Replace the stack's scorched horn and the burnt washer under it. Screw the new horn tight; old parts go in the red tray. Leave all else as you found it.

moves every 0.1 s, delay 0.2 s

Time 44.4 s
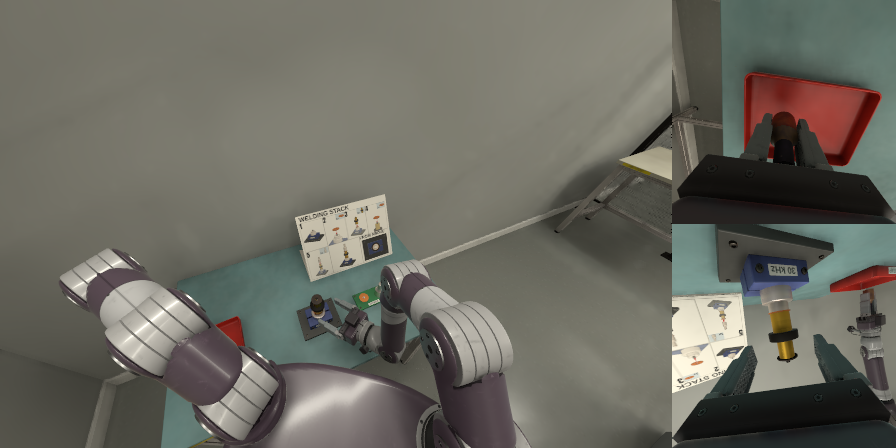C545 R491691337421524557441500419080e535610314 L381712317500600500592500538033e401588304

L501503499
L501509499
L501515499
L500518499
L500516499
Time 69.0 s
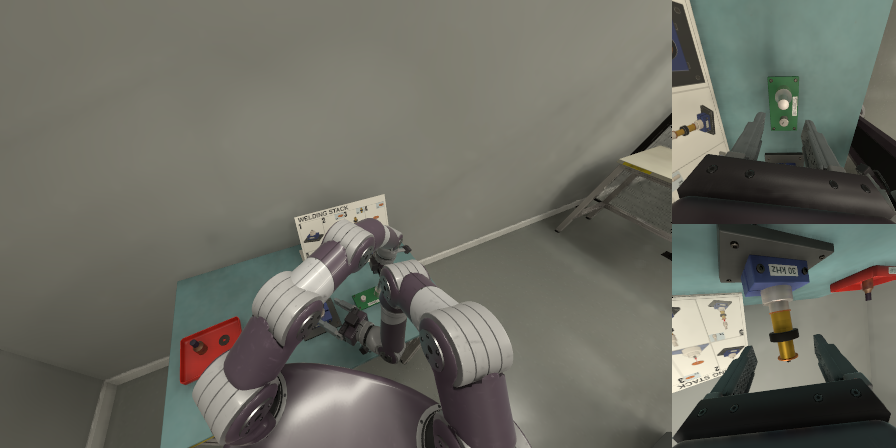C545 R490691336421524557441500419080e534610313 L541696367499600499519499402052e506597326

L500506500
L499503500
hold
hold
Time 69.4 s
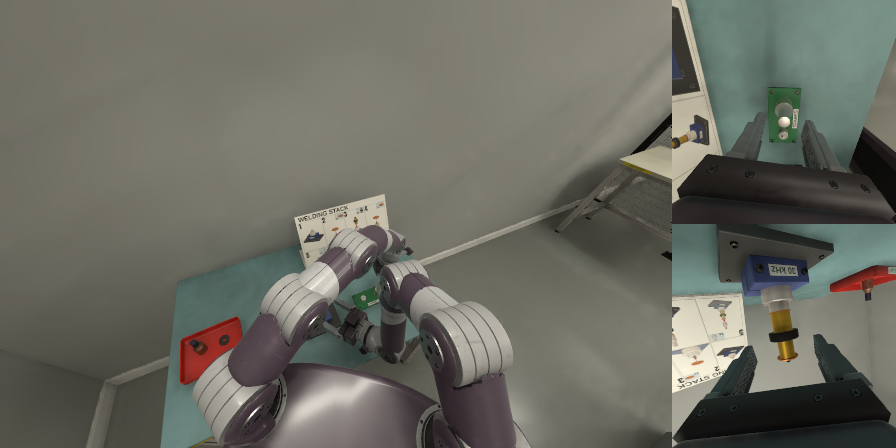C545 R491691336421524557441500419080e534610313 L544700368499600500522500402052e507600326

hold
L499506498
L498514498
L497525498500499500500
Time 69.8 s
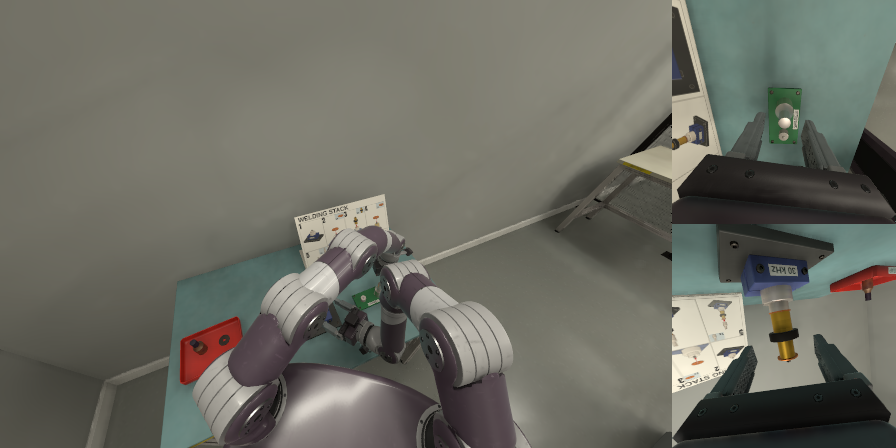C545 R491691336421524557441500419080e534610313 L543702368499600500522500402052e507601326

L497531498
L497533498
L499530499
L500524500
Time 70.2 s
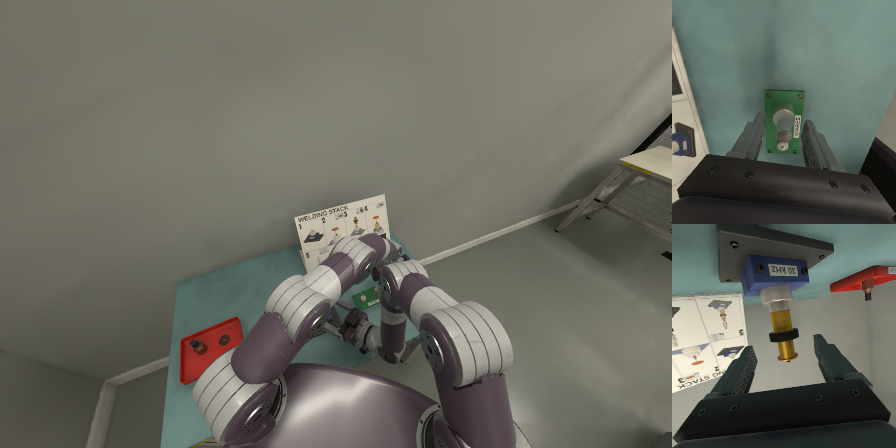C545 R491691336421524557441500419080e534610313 L542715367499600499523500403052e508610328

L500518499
L499509499
L499503499
hold
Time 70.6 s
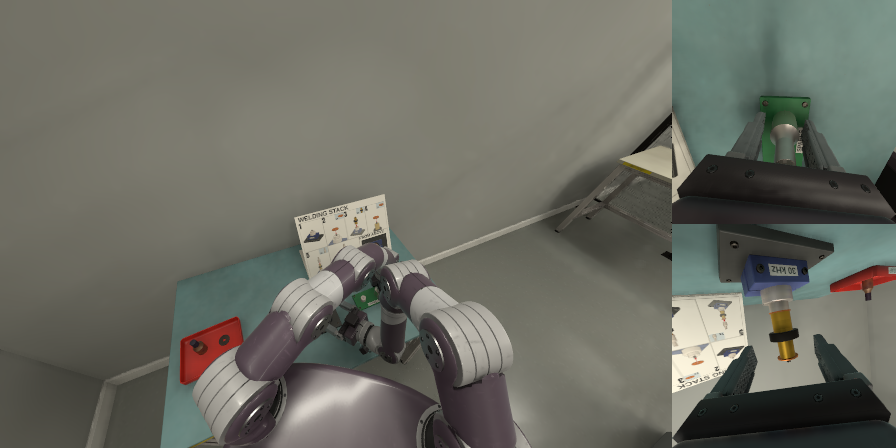C545 R491691336421524557441500419080e534610313 L542722367499600500523500403052e508617328

L500499499500500500460
L500498499500500500460
L500499499500500500460
L499499500500500499490
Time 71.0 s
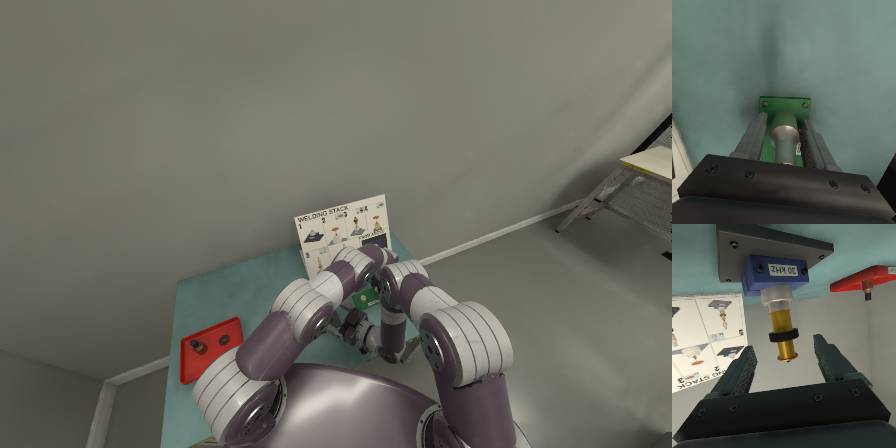C545 R491691336421524557441500419080e534610313 L542722367499600500523500403033e508618328

L499498500500500499490
L499495499500500500490
L500491499
L500486499
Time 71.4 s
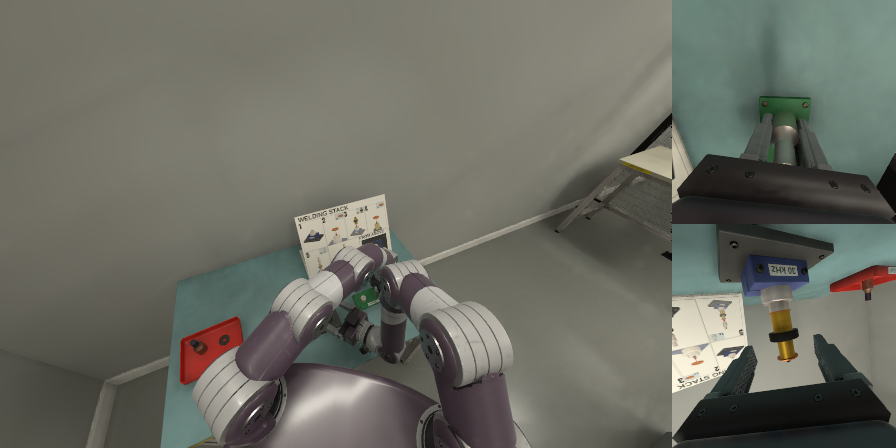C545 R491691336421524557441500419080e534610313 L542721367500600499523500403033e508617328

L500483499
L499482499
L499483499
L499489499
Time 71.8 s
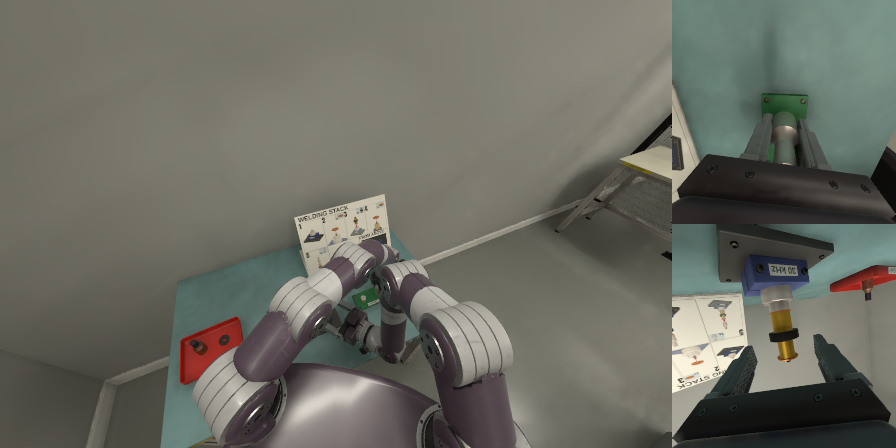C545 R491691336421524557442500419080e534610313 L542716367500600500523500403033e507612328

L500493499
hold
hold
hold
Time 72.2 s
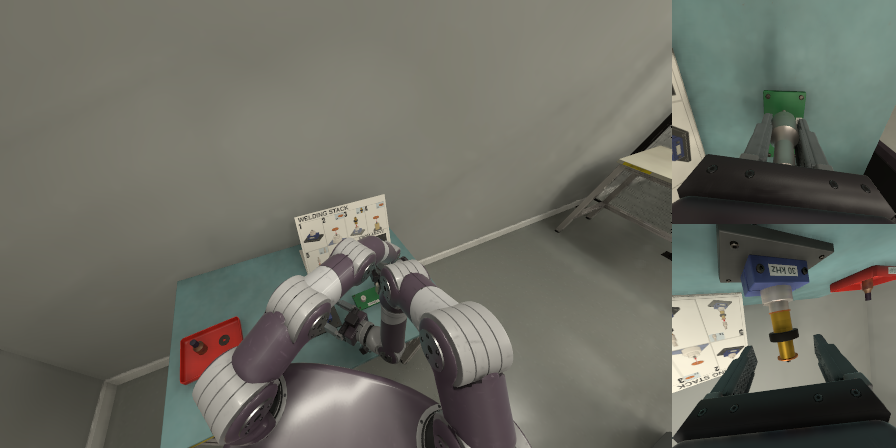C545 R491691336421524557441500419080e534610313 L542713367500600499523500403033e507609328

L495494498500499500500
L490488495500498500500
L481479491500495500500
L473471488500492500500
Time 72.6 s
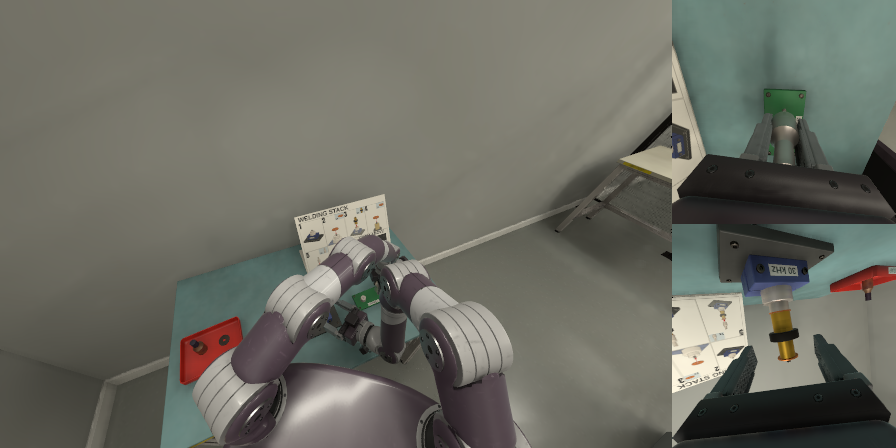C545 R491691336421524557442500419080e534610313 L540710366500600500525500403033e506606327

L468464486500490500500
L465461485500490501500
L464460484499489501500
L464460484499488501500
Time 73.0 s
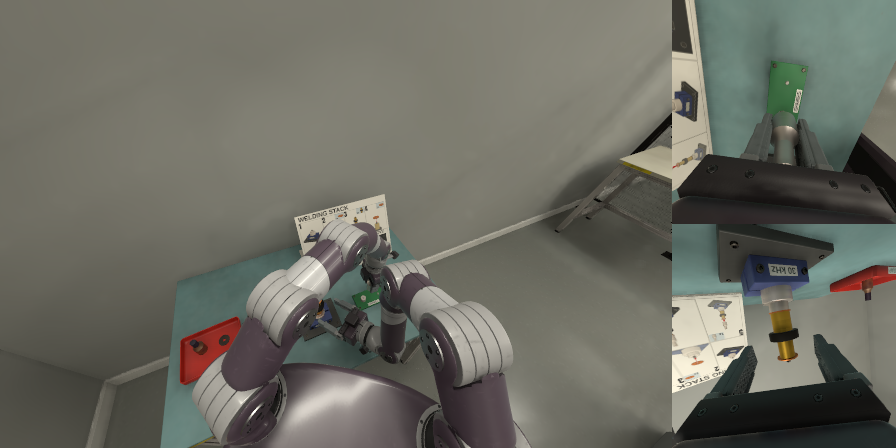C545 R491691336421524557442500419080e534610313 L527695361501600501538500407033e499587324

L463461484499488501500
L463463483499488501500
L460467482499486501500
L456471481499485501500
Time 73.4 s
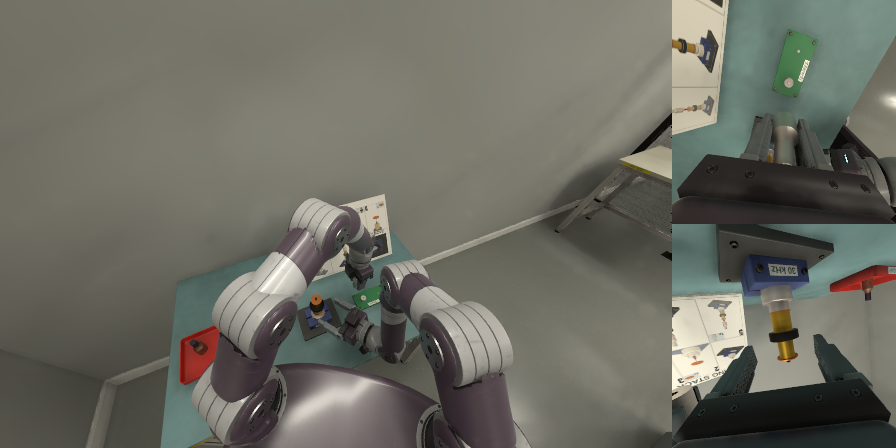C545 R491691336421524557442500419080e534610313 L512680355501600500554500416033e488570318

L453480480499484501500
L452486480499483501500
L454494480499483501500
L458499482500484501500
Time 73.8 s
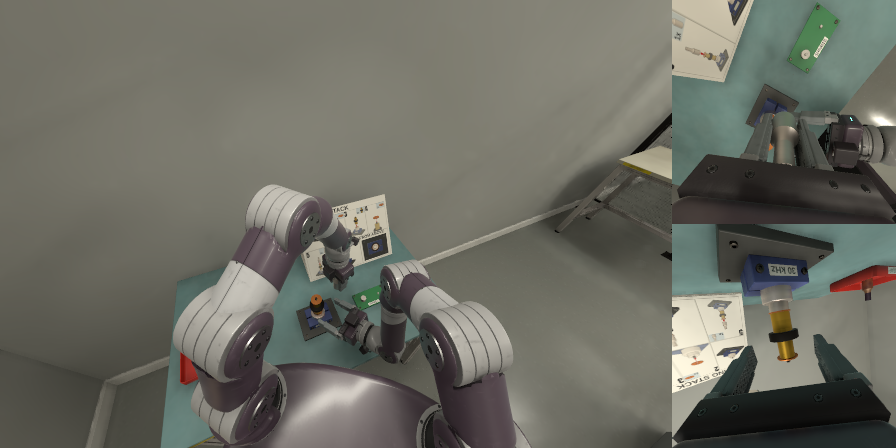C545 R491691336421524557442500419080e535610314 L493672348501600500572499430033e476559310

L468507486500487501500
L481512491500491501500
L492511496499495501500
L497507498500498501500
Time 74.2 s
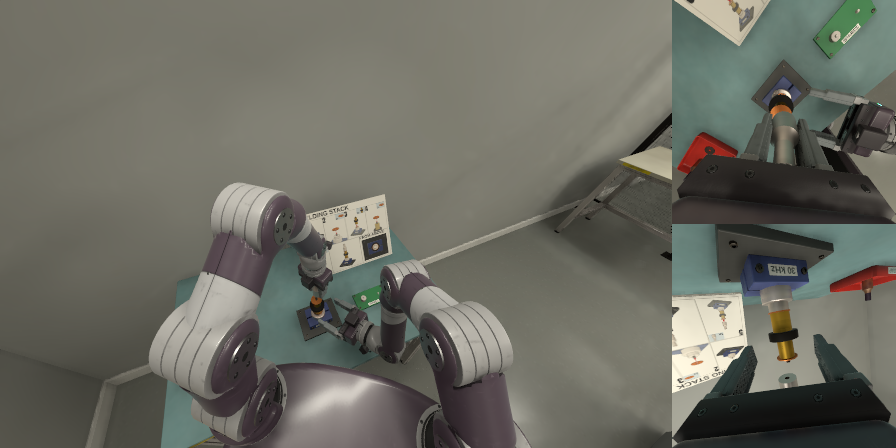C545 R491691337421524557442500419080e535610314 L482675344501600500582499442033e470558309

L499503498
L500501498
hold
L501500499
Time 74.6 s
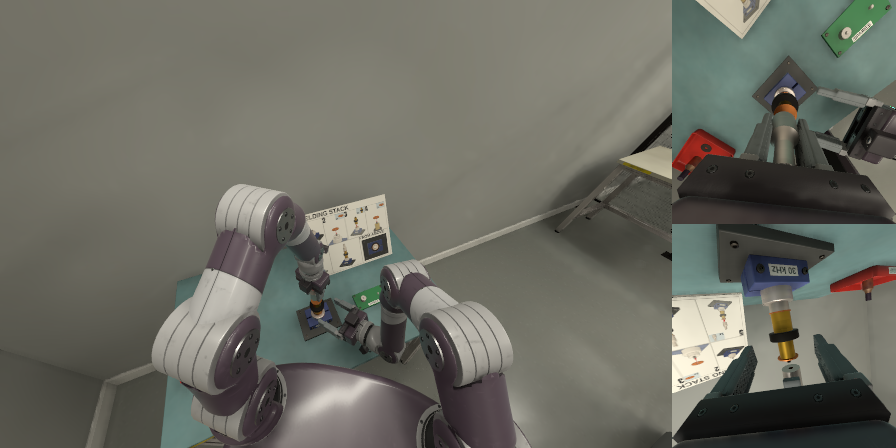C545 R491691336421524557441500419080e535610314 L481678343500600500583500444033e470559310

hold
L500499499
hold
hold
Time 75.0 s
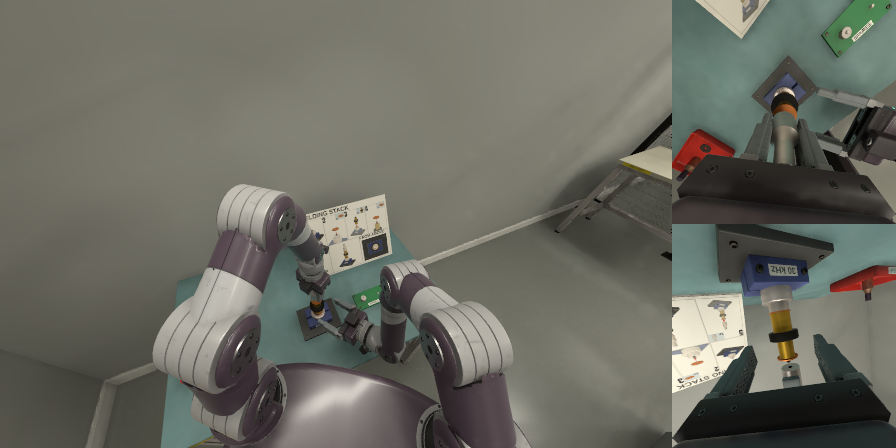C545 R491691336421524557441500419080e535610313 L481678343500600500583500444033e470559310

L501501499
L502504499
L502506500
L501506500
L500505499
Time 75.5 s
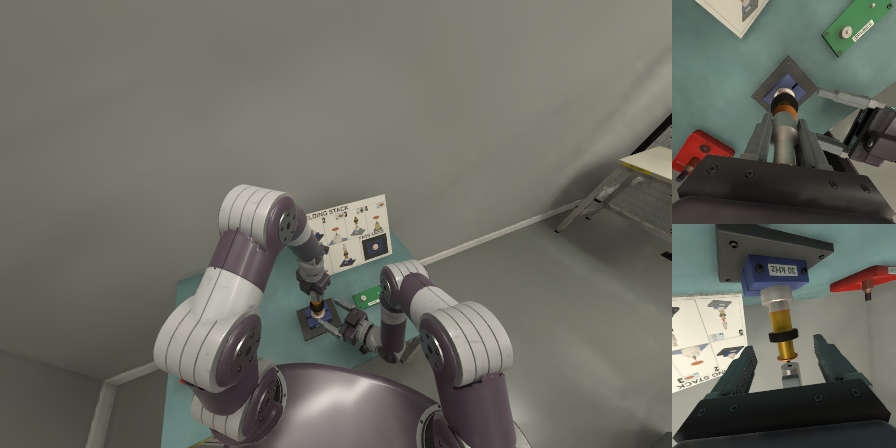C545 R491691336421524557441500419080e535610314 L482680343500600500583500444033e471560312

L500504499
L500502499
hold
L500501499
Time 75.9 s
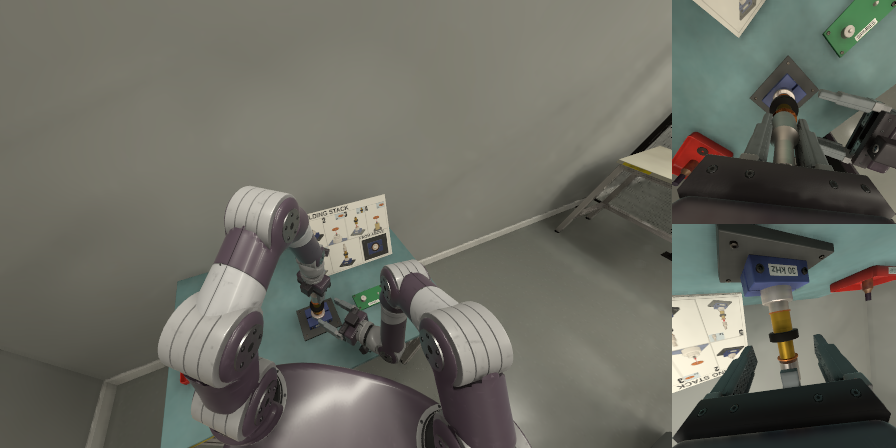C545 R491691336421524557441500419080e534610314 L482682343500600500583500444033e471562313

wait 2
R496500502500500500490 L500501499500523500500
R492502505 L500501499500545500500
R486504509 L500501499501556500500
R481505513 L500501499501558500500
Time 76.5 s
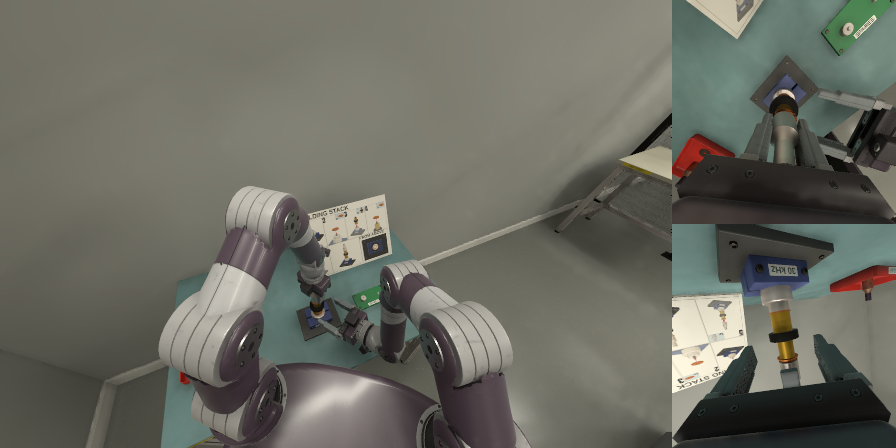C545 R489692338421524557442500419070e533610314 L482682343500600499562500422033e471562313

R479505514 L500501499500557500500
R480505514 L500501499501557500500
R484504511 L500501500501558500500
R489503508500500500460 L500501500500558500500
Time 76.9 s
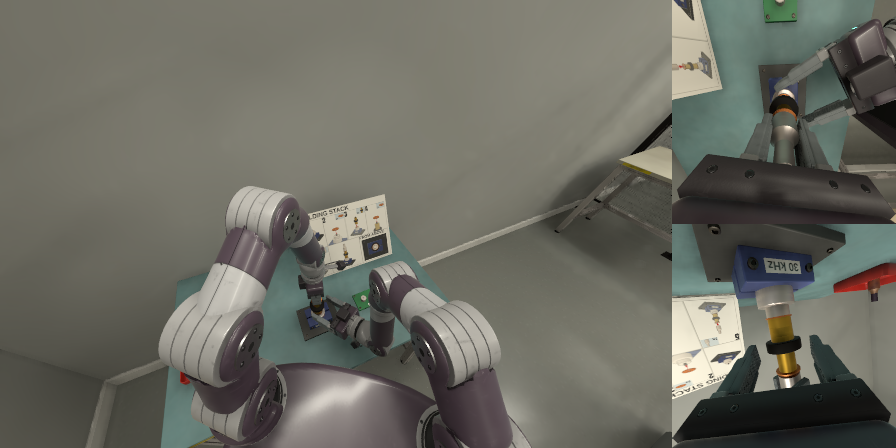C545 R482694343421524557442500419070e526612313 L482682343500600499495499400033e472562313

R495501503500500499460 L500501500501557500500
R498500501500500499460 L500501500501557500500
R500499500500500500490 L500501500500558500500
R500499500500500500490 L500501500500558500500
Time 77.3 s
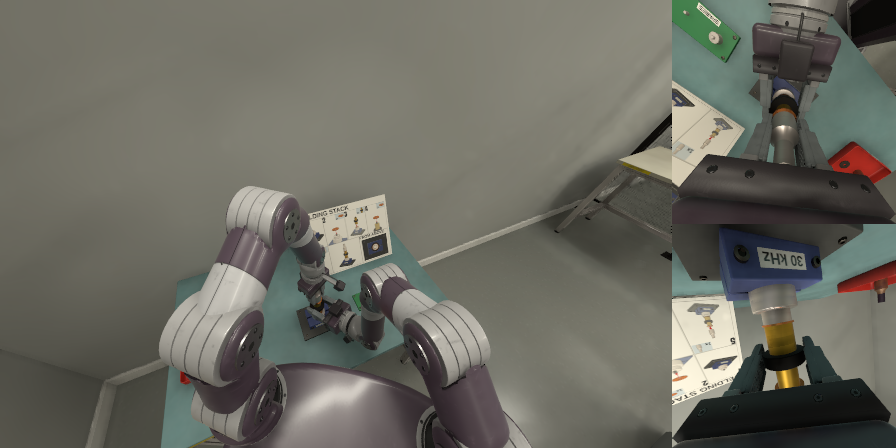C545 R478695346421524557442500419051e524613313 L482682343500600499423499436033e472562313

R500499500500500500490 L501501500501557500500
L501501500501557500500
L501501500500557500500
L501501500500558500500
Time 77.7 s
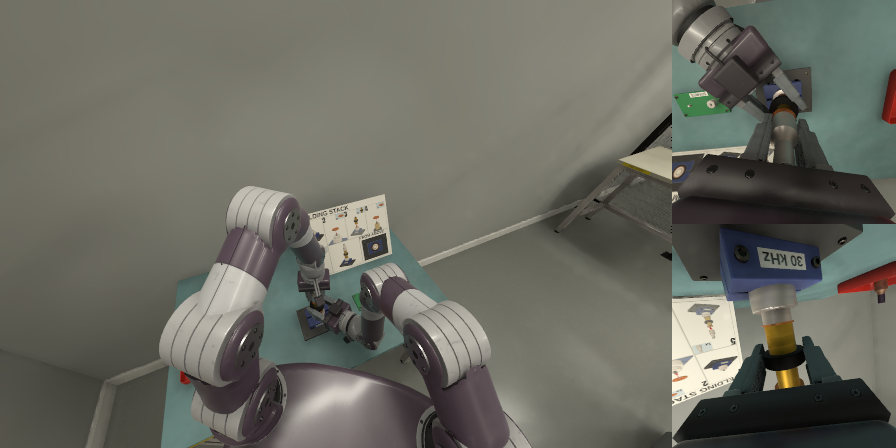C545 R478695346421525557442500419051e524613313 L482682343500600500401500513033e472562313

L501501500500558500500
L501501500500558500500
L501501500500558500500
L501501500500558500500
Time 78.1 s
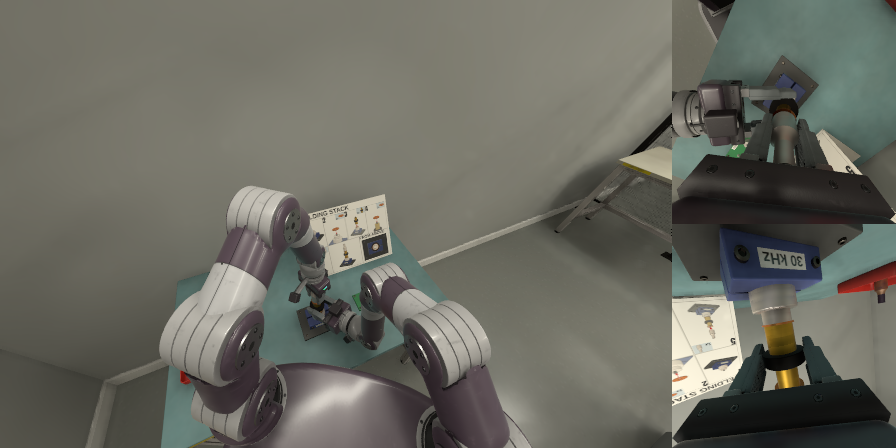C545 R478695346421525557442500419051e524613313 L482682343499600500442500581033e472562314

L501501500500558500500
L501501500500557500500
L501501499500558500500
L501501499500558500500
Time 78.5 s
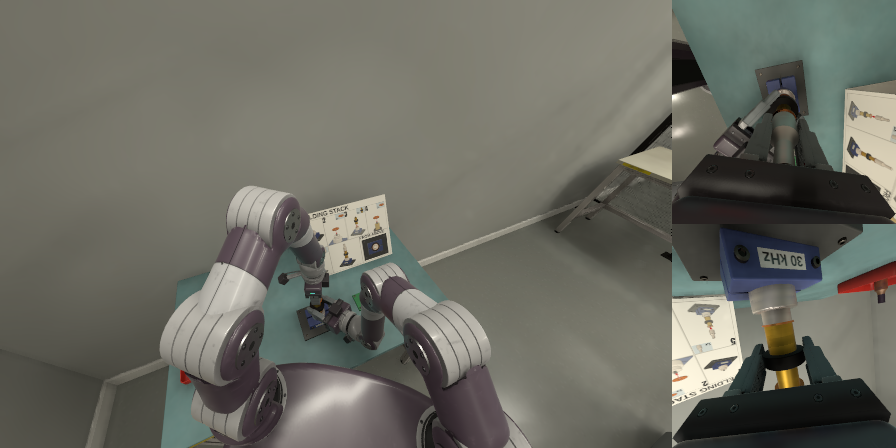C545 R478695346421525557442500419051e524613313 L482682343500600500521500598033e472562314

L501501499500558500500
L501501499500557500500
L501501499500557500500
L501501499500554500500
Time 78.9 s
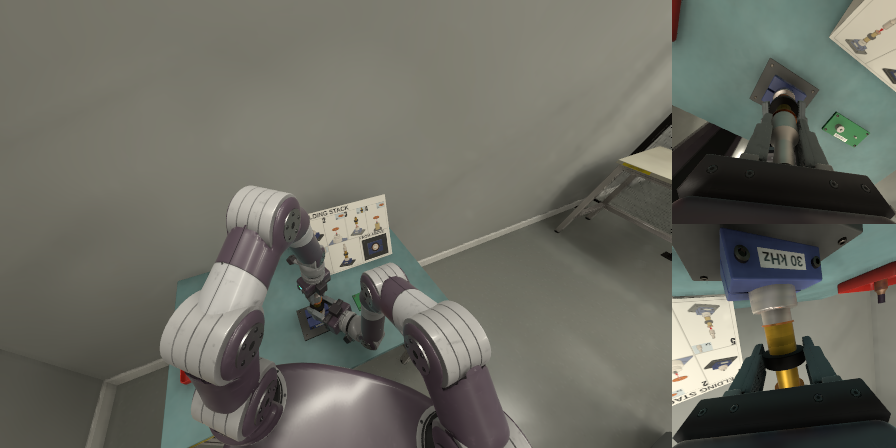C545 R478695346421525557442500419051e524613313 L482682343500600500586500551033e472562314

L501501499500535500500
L501501499500515500500
hold
hold
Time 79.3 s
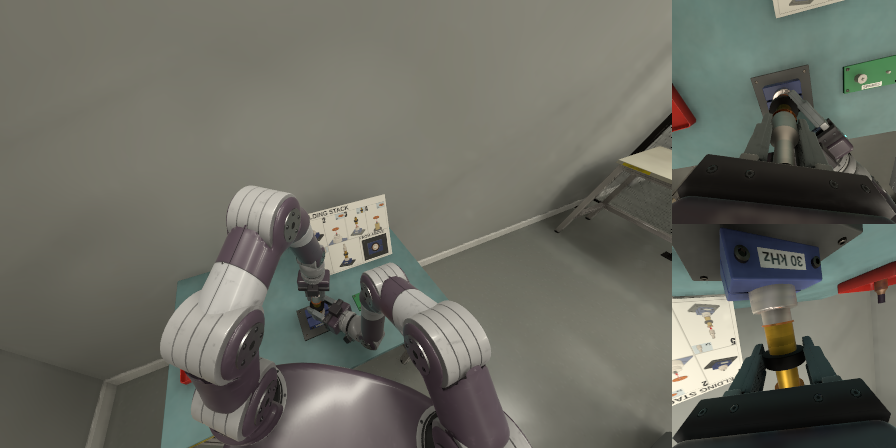C545 R478695346421525557442500419051e524613313 L482682343500600500600500493033e472562314

L501501499500500500512
hold
hold
hold
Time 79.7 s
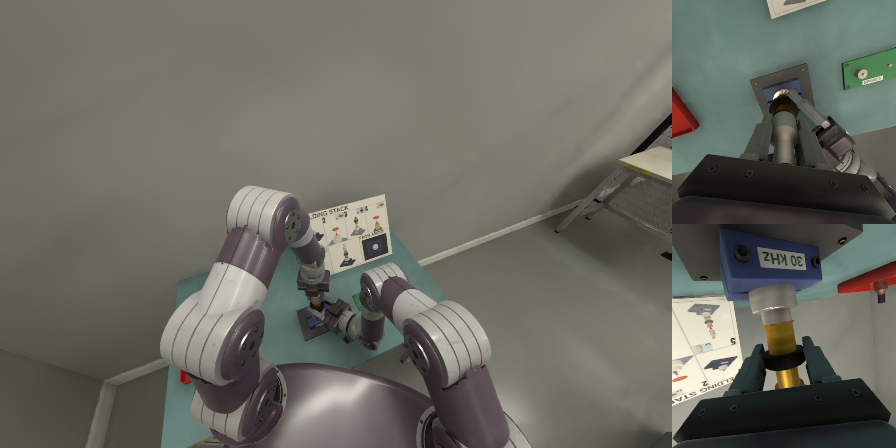C545 R478695346421525557442500419051e524613313 L482683343500600500600500492045e472562314

L500499499500496500500
L500499499500477500500
L500499499500456500500
L500499499500445500500
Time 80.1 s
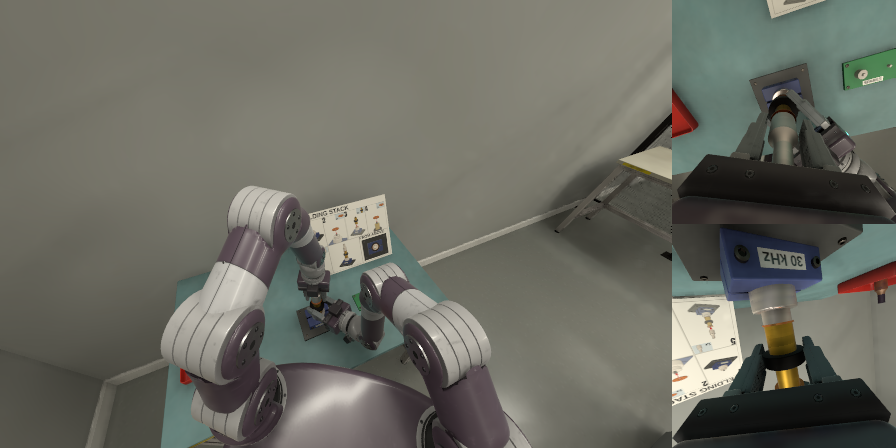C545 R478695346421525557442500419051e524613313 L482683343500600500600500497045e472562314

L500499499500442500500
L500499499500442500500
L500499499500443500500
L500499499500443500500
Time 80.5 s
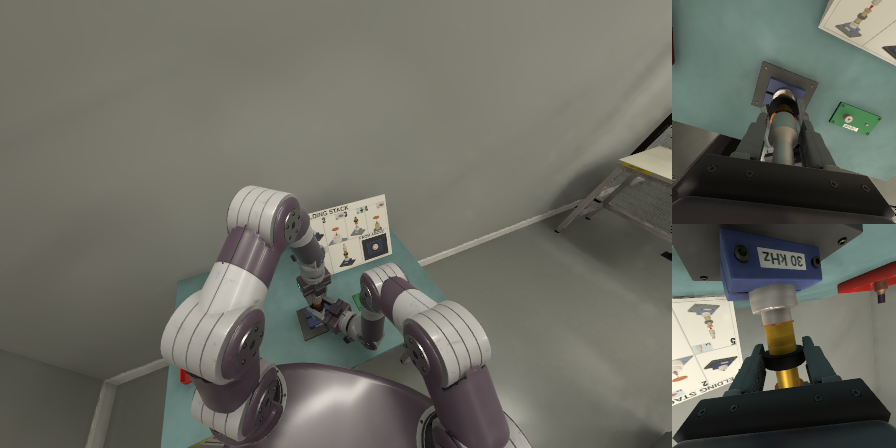C545 R478695346421525556442500419051e524613313 L482683343500600500573500569045e472562314

L501499499500442500500
L501499499500443500500
L500499499500442500500
L500499499500442500500
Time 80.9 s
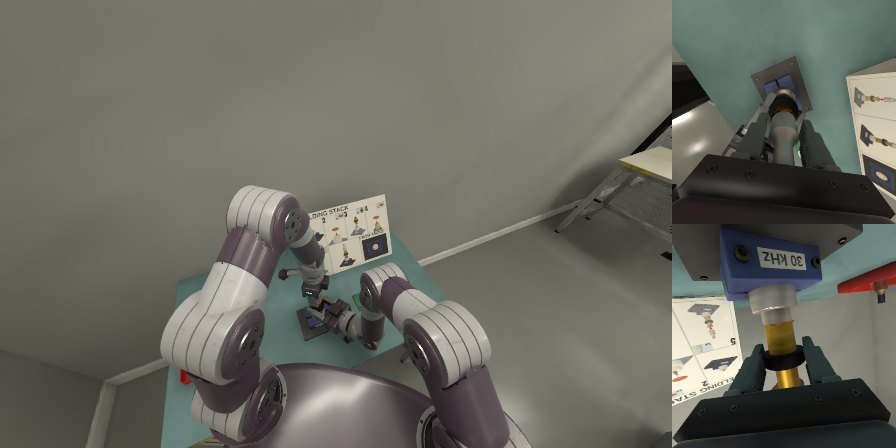C545 R478695346421525556442500419051e524613313 L482682343500600500499500600045e472562314

L500499499500442500500
L500499499500443500500
L500500499500442500500
L501499499500442499500
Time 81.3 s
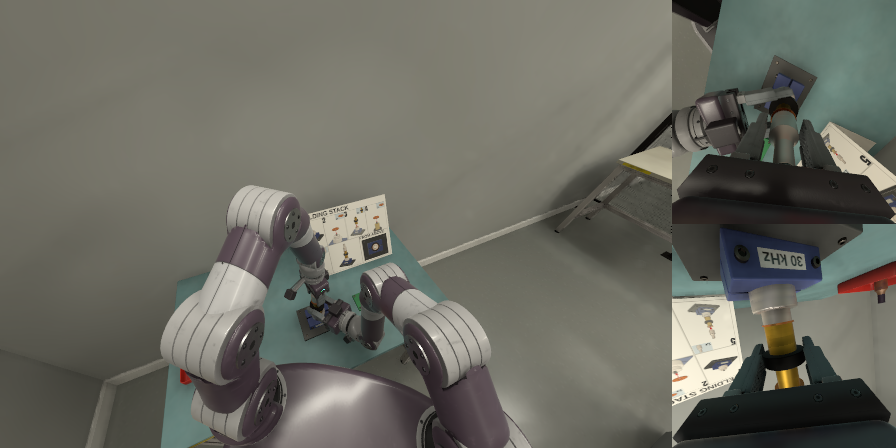C545 R478695346421525556442500419051e524613313 L482682343500600500419500558045e472562314

L501499499500443499500
L500499499500442500500
L500499499500442500500
L500499499500442500500
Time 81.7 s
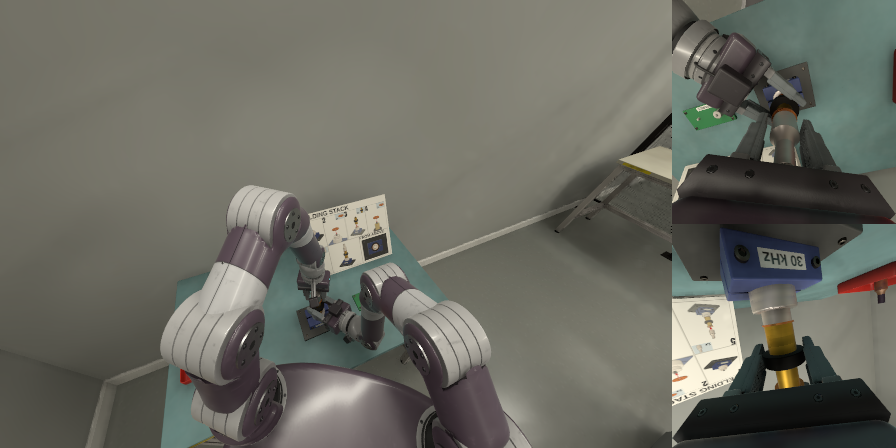C545 R478695346421525556442500419051e524613313 L482682343500600500402500479045e472562314

L500499499500442499500
L500499499500442499500
L500499499500442500500
L501499499500443500500
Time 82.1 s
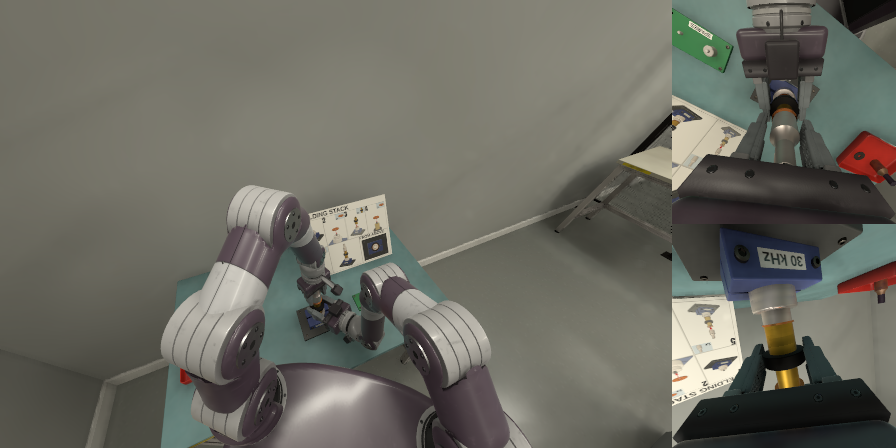C545 R478695346421525556442500419051e524613313 L482682343500600500450500413045e472562314

L501499499500443500500
L500499499500443500500
L500499499500446500500
L500499499500466500500
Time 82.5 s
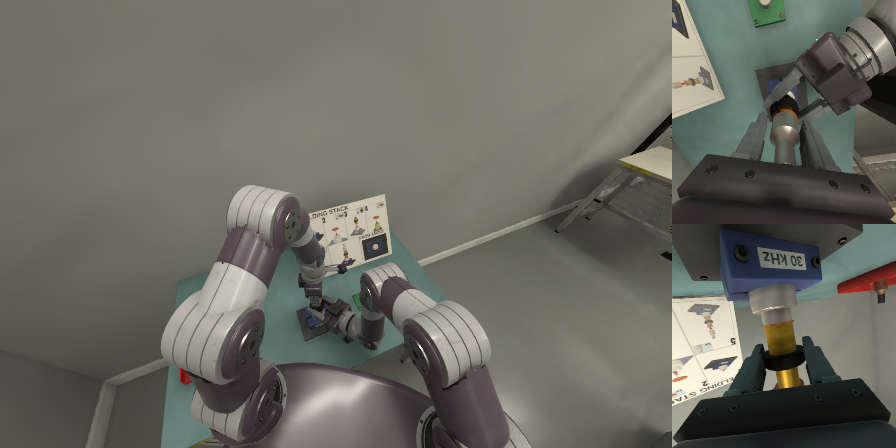C545 R478695346421525556442500419051e524613313 L482682343500600500530500405045e472562314

L500499499500486500500
hold
L501499499500500500460
L501499499500501500460
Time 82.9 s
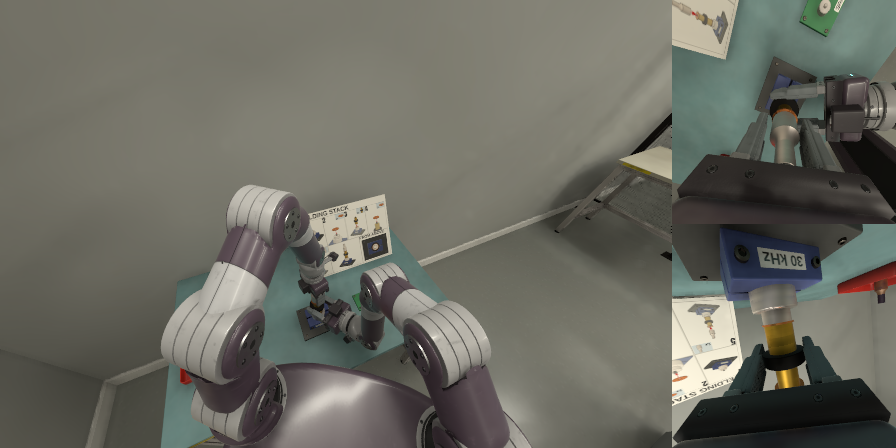C545 R478695346421525556442500419051e524613313 L482682343500600499558500419045e472562314

L500500499501501500460
L500500499
L500500499500504500500
L500500499500523500500
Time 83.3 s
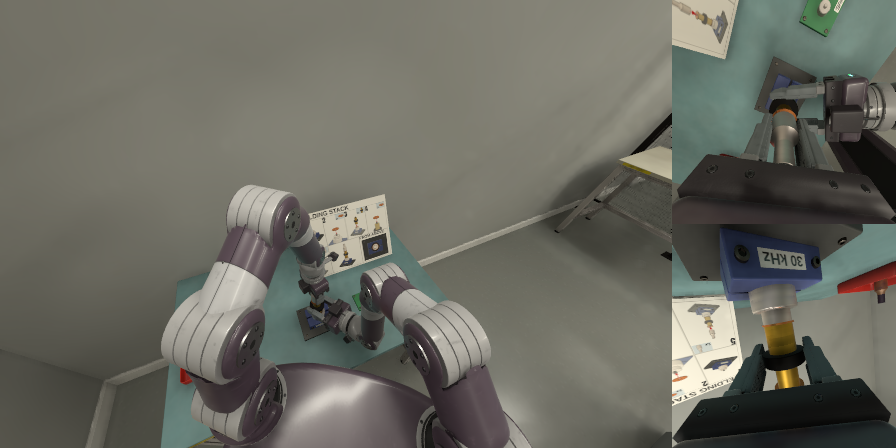C545 R478695346421525556442500419051e524613313 L482682343500600500558500418033e472562314

L500500499501544500500
L500500499501555500500
L500500499500558500500
L500500500501558500500
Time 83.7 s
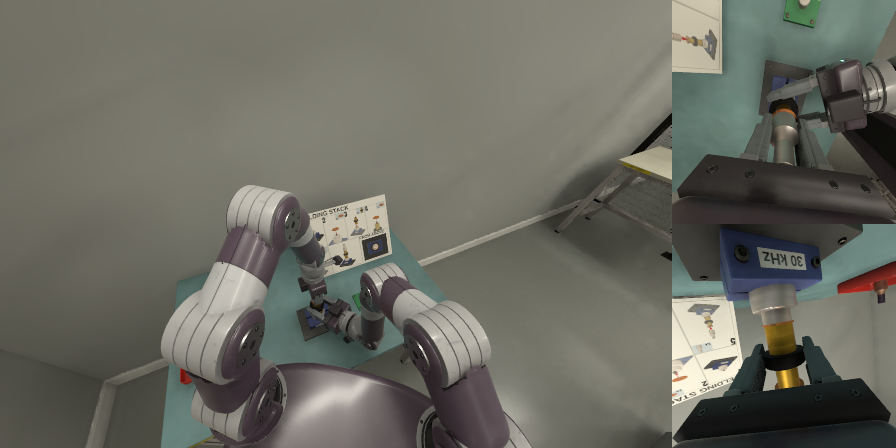C545 R478695346421525556442500419051e524613313 L482682343500600499519500402033e472562314

L500500500501558500500
L500500500501558500500
L500500500501557500500
L500500500501558500500
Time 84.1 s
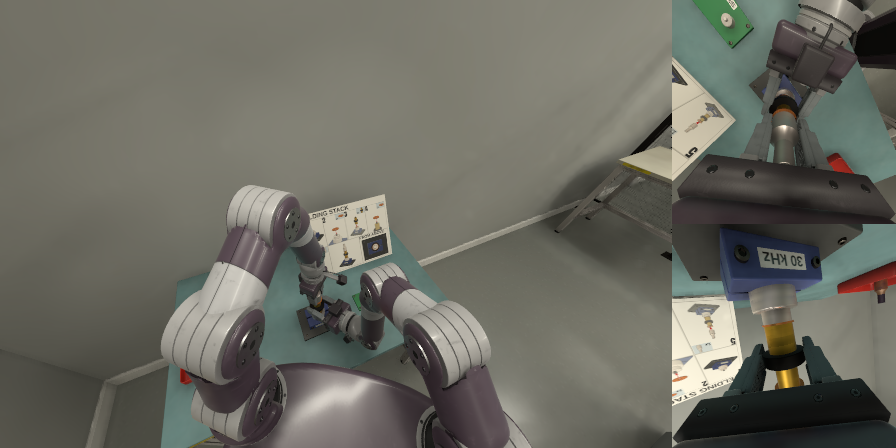C545 R478695346421525556442500419051e524613313 L482682343500600499440499420033e472562314

L500500500501558500500
L500500500501558500500
L500500500501558500500
L501500500500558500500
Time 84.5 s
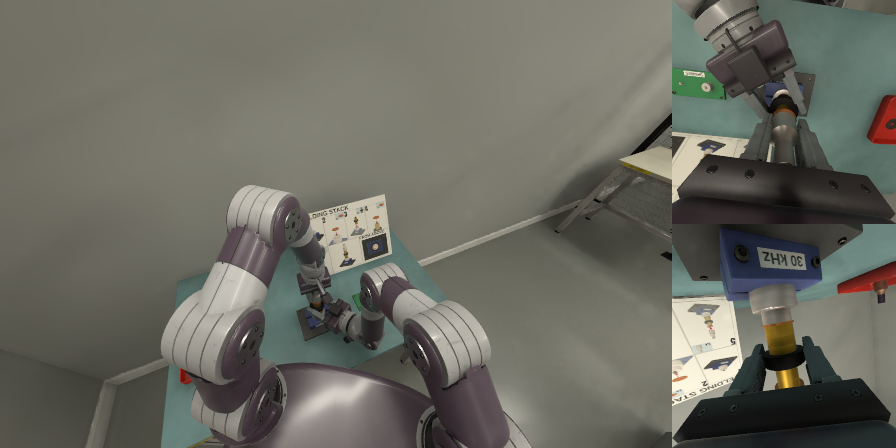C545 R478695346421525556442500419051e524613313 L482682343499600499400499491033e472562314

L501500500500559500500
L501500500500559499500
L501500500500557500500
L501500500500558500500
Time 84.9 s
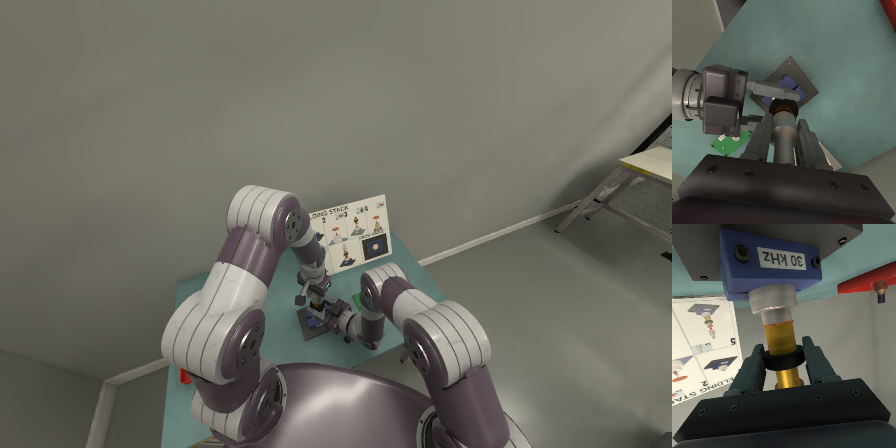C545 R478695346421525556442500419051e525613313 L482682343499600500434500575033e472562314

L501500500500558499500
L501500500500558500500
L501500500500558500500
L501500499500558500500
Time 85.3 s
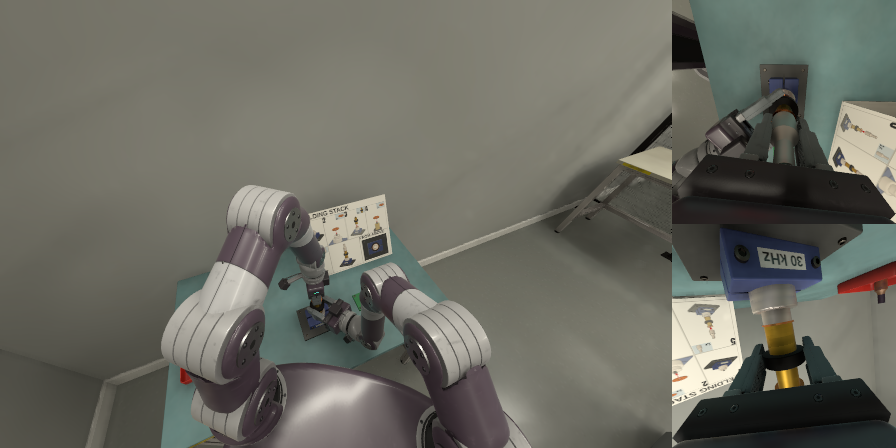C545 R478695346421525556442500419051e524613313 L482682343499600500501500600033e472562314

L501500499500558500500
L501500499500558500500
L501500499500554500500
L501500499500534500500
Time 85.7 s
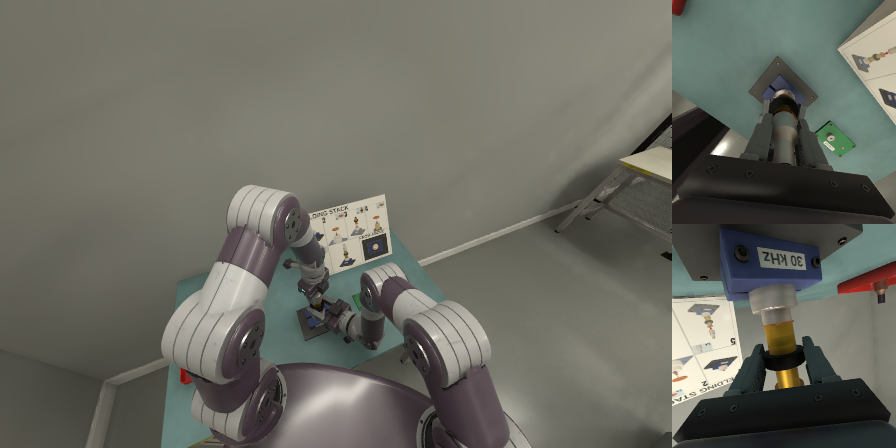C545 R478695346421525556442500419051e524613313 L482682343500600500582500558033e472562314

L501500499500513500500
hold
L501500499500500500500
L501500499500500500511
